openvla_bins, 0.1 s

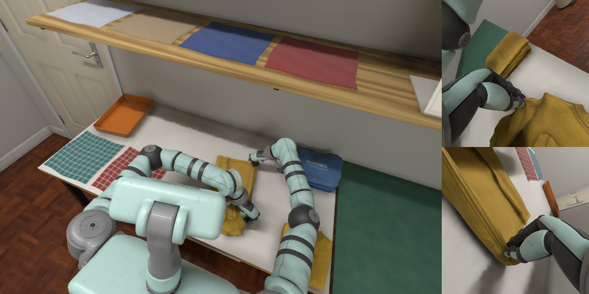R 155 80 1029, 1 48 88, -97 -19 11, 0, tips 13 31 105, 18 43 106, 3 42 106. L 95 270 821, -8 66 75, -92 -34 21, 0, tips 13 -37 105, 19 -46 107, 3 -38 105. Base. Camera 1641, 5 -67 -74

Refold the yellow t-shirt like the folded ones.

126 128 128 127 128 128 0 128 128 128 128 128 128 128 128 128 124 127 128 128 124 123 1 128 128 128 128 128 128 128 128 128 128 128 128
